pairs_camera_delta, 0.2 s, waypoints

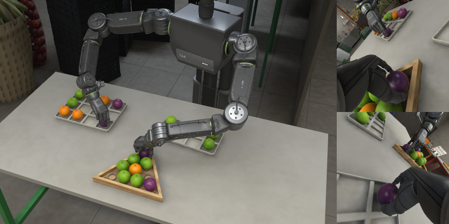R -304 37 1750, -1 77 64, 65 49 -59, 33, tips 12 8 105, 12 71 106, 5 36 62, -8 34 55, -18 33 50. L -103 173 1580, -1 77 64, 82 37 -43, 33, tips 13 -7 105, 13 -69 106, 5 -37 53, -9 -36 47, -18 -36 43. Base. Camera 1191, 1 -77 -64

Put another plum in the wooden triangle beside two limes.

R: position x=+0 y=+4 z=+4 rotation rx=-0.1 ry=-0.1 rz=+0.2 grip=-15 thumb thumb_x=+0 thumb_y=+3 thumb_z=+0 index index_x=+1 index_y=-2 index_z=+0 middle middle_x=+0 middle_y=+0 middle_z=+0 ring ring_x=+0 ring_y=+0 ring_z=-1 little little_x=+0 little_y=+0 little_z=+0 | L: position x=+0 y=-1 z=+0 grip=+2 thumb thumb_x=+0 thumb_y=+2 thumb_z=+0 index index_x=+0 index_y=-2 index_z=+0 middle middle_x=+0 middle_y=+0 middle_z=+0 ring ring_x=+0 ring_y=+0 ring_z=+0 little little_x=+0 little_y=+0 little_z=+0 | base forward=+0 left=+0 turn_left=+0.0
